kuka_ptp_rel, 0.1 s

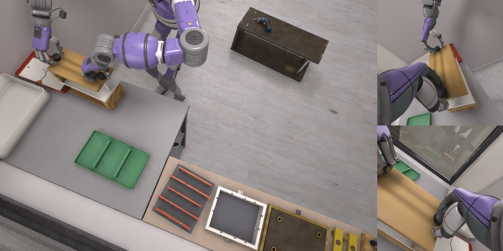R joints 120 40 -95 108 63 -64 55, 553 -71 989, -1 -1 -100, 94 34 -1, 44, tips 15 17 124, 21 75 125, 4 76 125, -13 76 122. L joints 120 60 -94 113 95 -53 -6, 484 145 989, -2 2 -100, -54 84 2, 44, tips 15 -18 124, 21 -78 125, 4 -76 125, -13 -76 121. Torso joints 422. Base. Camera 621 741 1721, -28 -22 -94, -67 74 3

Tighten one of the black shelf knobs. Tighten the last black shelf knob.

R: PTP_REL {A1 0.94, A2 0.36, A3 -1.06, A4 -2.81, A5 8.74, A6 3.77, A7 -14.60}
R: GRIP(43.5)
L: PTP_REL {A1 1.52, A2 -0.50, A3 -1.40, A4 2.92, A5 -7.80, A6 -2.55, A7 15.18}
